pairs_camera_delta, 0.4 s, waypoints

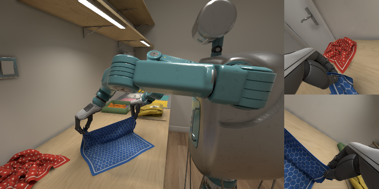R -47 129 837, -15 92 37, -70 -37 61, 0, tips 15 39 126, 20 51 126, 3 49 126. L -271 167 660, -15 93 33, 69 -14 71, 0, tips 15 -42 123, 21 -55 125, 4 -52 124. Base. Camera 1220, 1 -98 -22

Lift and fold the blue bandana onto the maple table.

R: position x=+62 y=+81 z=-58 rotation rx=-7.4 ry=+1.4 rz=-6.4 thumb thumb_x=+2 thumb_y=+19 thumb_z=-7 index index_x=-1 index_y=-12 index_z=-5 middle middle_x=+1 middle_y=-5 middle_z=-2 | L: position x=+61 y=+81 z=-59 rotation rx=-7.4 ry=+1.2 rz=-6.7 grip=+1 thumb thumb_x=+2 thumb_y=-8 thumb_z=-3 index index_x=+0 index_y=+7 index_z=-2 middle middle_x=+0 middle_y=+1 middle_z=-1 | base forward=+0 left=+0 turn_left=+0.0
